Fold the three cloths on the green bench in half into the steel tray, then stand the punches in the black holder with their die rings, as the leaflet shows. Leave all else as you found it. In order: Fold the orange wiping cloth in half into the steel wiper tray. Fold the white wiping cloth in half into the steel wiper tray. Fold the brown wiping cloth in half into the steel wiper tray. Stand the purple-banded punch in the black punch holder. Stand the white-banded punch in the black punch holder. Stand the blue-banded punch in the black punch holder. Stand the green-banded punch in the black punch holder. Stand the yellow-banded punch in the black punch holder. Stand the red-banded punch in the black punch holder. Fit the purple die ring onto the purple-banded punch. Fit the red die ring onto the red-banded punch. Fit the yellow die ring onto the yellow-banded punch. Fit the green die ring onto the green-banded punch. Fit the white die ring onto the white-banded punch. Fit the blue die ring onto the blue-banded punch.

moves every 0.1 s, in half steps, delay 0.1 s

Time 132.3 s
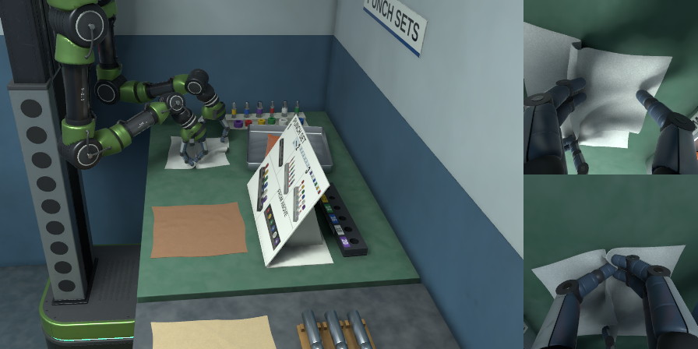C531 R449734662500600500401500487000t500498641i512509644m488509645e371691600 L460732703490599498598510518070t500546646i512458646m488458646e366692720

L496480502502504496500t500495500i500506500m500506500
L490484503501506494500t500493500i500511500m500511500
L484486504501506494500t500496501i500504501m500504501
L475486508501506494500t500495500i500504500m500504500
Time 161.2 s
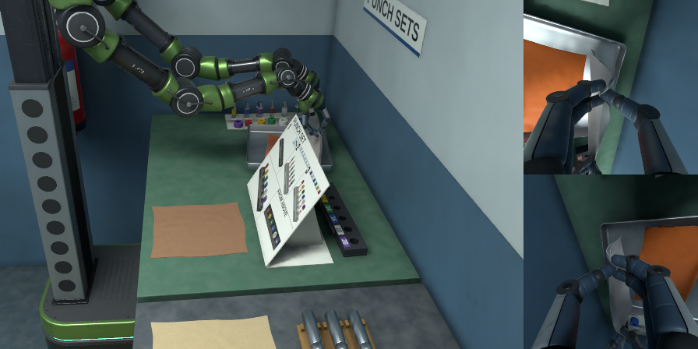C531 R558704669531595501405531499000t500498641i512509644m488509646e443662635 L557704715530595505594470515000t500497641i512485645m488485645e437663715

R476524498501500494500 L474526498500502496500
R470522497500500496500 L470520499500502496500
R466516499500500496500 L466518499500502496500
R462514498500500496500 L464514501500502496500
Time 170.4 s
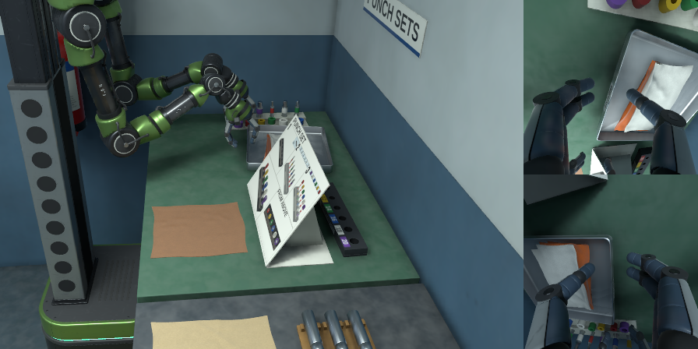C531 R490713662516599501401516494044t500469646i512531647m488530647e396690619 L487713708516599503597484519045t500531646i512469647m488469647e382691717

R414500474499498514500 L410500475496502516500
R416502474499498514500 L414500476497502514500
R418502474499498512500 L418502476497502514500
R424502477499498512500 L422502478499502512500
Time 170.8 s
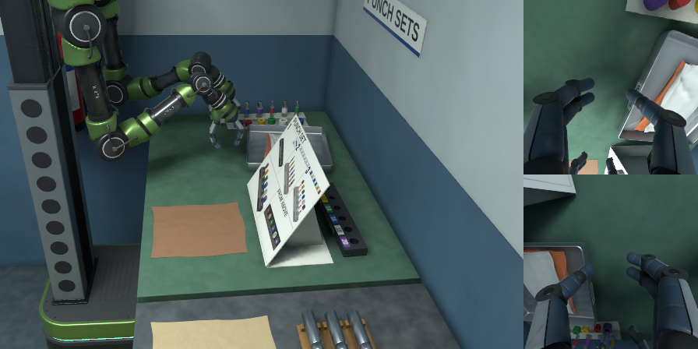C531 R477713658508600500401508492044t500469646i512531647m488530647e388692614 L472713704508600502598491518045t500531646i512469647m488469647e374692718

R428504477499498512500 L428504479499502512500
R436504478499498510500 L436504480499502510500
R444504481499498508500 L445504483497502508500
R461502486 L463502488497502506500
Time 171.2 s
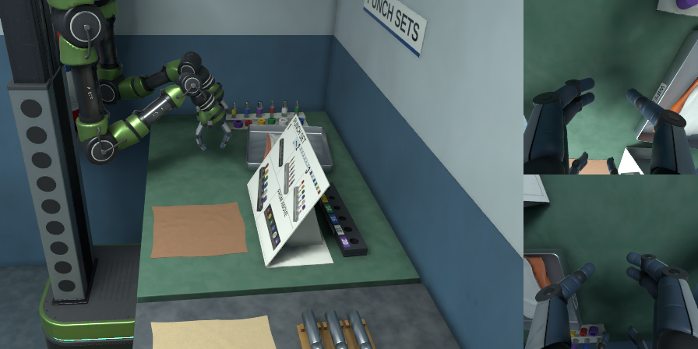C531 R465713654502600500400502491044t500469646i512531647m488530647e381692610 L461713701503600501599497517045t500531646i512469647m488469647e367692720

R478502494500500504500 L478500494
hold
hold
R498498500
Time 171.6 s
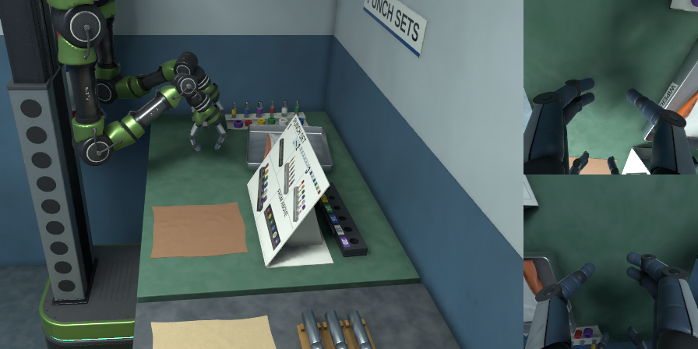C531 R462714653500600500400500491044t500469646i512531647m488530647e378692608 L457714700500600500599500516045t500531646i512469647m488469647e364692720

hold
B500498500
B499491501
B498481501
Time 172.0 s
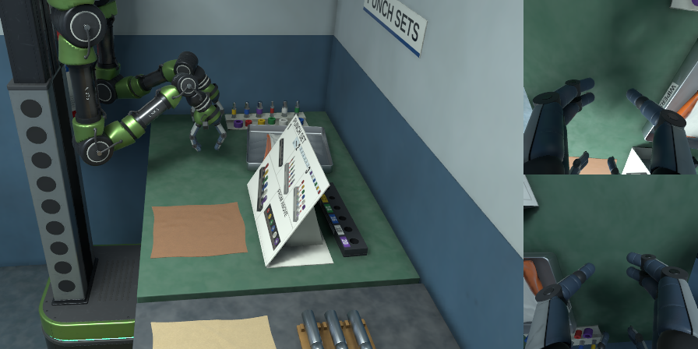C531 R462714653500600500400500491044t500469646i512531647m488530647e378692608 L457714700500600500599500516045t500531646i512469647m488469647e364692720

B497472502
B496463503
B494454503
B494447504
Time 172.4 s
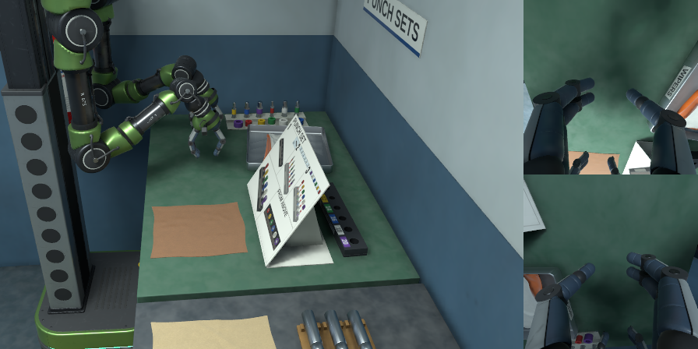C531 R462714640500600499400500490044t500469646i512531647m488530647e378692596 L457714687500600500599500517045t500531646i512469647m488469647e364692709

B494442504
B493438504
B492435505
B492433505
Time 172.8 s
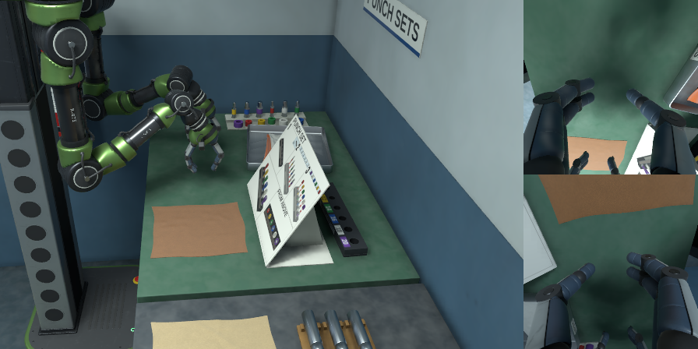C531 R462714615500600500401500489044t500469646i512531647m488530647e379692572 L456714662500600500598500518045t500531646i512469647m488469647e363692684

B493432505
B493433505
B493436505
B493440504
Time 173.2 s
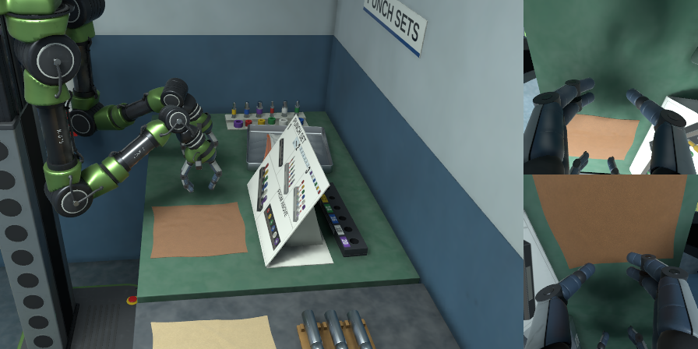C531 R462714587500600500401500487044t500469646i512531647m488530647e380692542 L456714633500600500598500520045t500531646i512469647m488469647e362692654

B494445504
B495452503
B495460503
L499500504500500500500 B496468502
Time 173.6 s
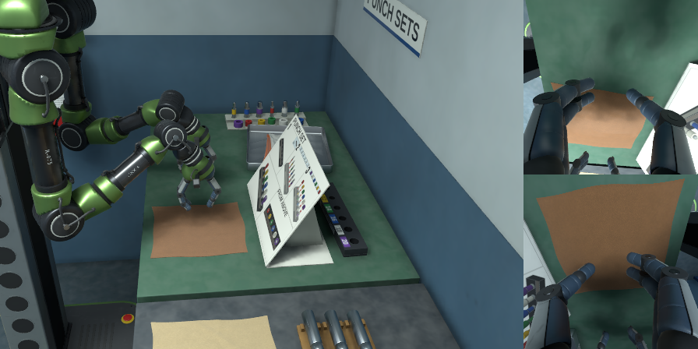C531 R463714565500600500401500486044t500469646i512531647m488530647e381692518 L456714611500600500598500521045t500531646i512469647m488469647e362692630

L497500506 B498477502
B499487501
hold
hold
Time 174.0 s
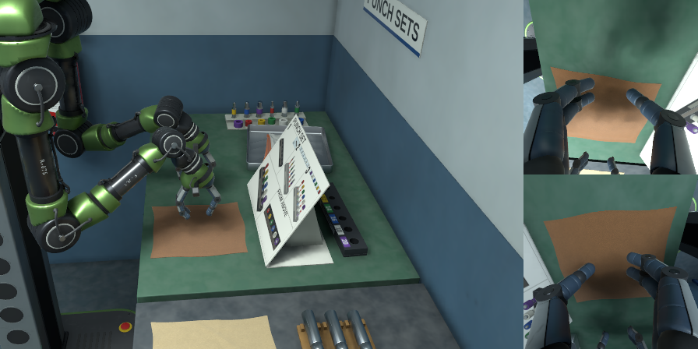C531 R463714556500600500401500486044t500469646i512531647m488530647e382692508 L456714603500600501598500521045t500531646i512469647m488469647e362692619

hold
hold
hold
R500506488 L498504486
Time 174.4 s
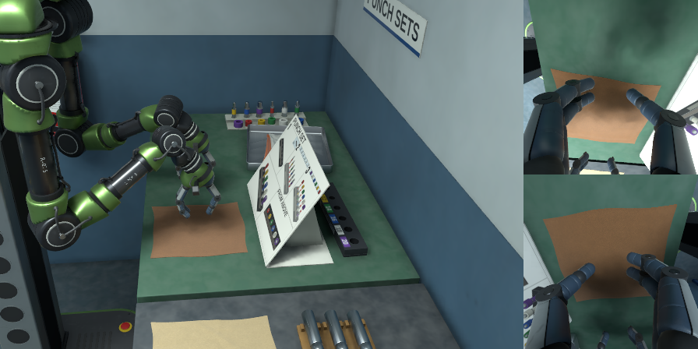C531 R463714558500600500401500486044t500469646i512531647m488530647e382692508 L456714604500600500598500521045t500531646i512469647m488469647e362692620

R499512480 L499512478500502500500
R500522472 L498522469500504500500
R501528466500498500500 L497528465500506500500
R501534464 L496534461500506500500
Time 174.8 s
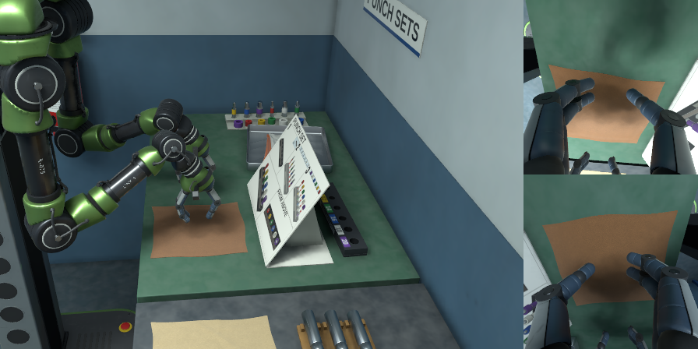C531 R463716554500600500401500486044t500469646i512531647m488530647e380692507 L456716600500600500598500520045t500531646i512469647m488469647e362692620

R501538466 L497538463500506500500
R500542470500498500500 L499542467500506500500
R502546474 L498546473
R501548482 L499546480
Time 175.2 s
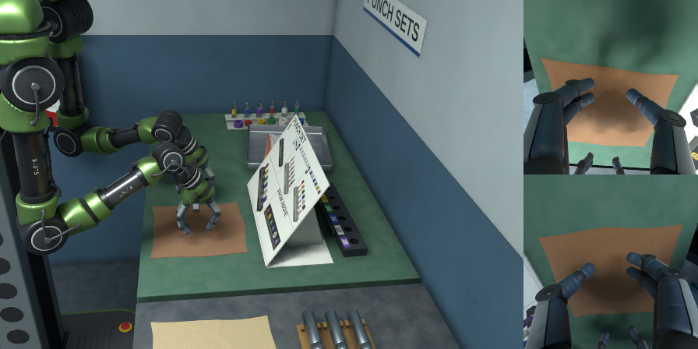C531 R464722549500600500401500485044t500469646i512531647m488530647e376692505 L456722595500600501599500517045t500531646i512469647m488469647e362692620

R502546486 L498546486498502500500
R499542492 L499542490
R499536494 L499538494
R499526496 L499524496
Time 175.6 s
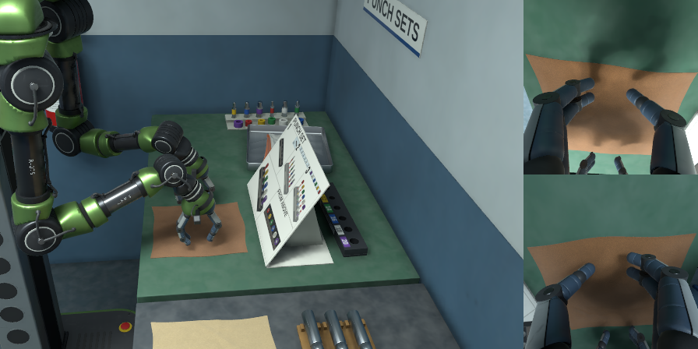C531 R464730547499600500401499484044t500469646i512531647m488530647e373691503 L456730592500600500599500516045t500531646i512469647m488469647e361692621

hold
L498504500
hold
hold
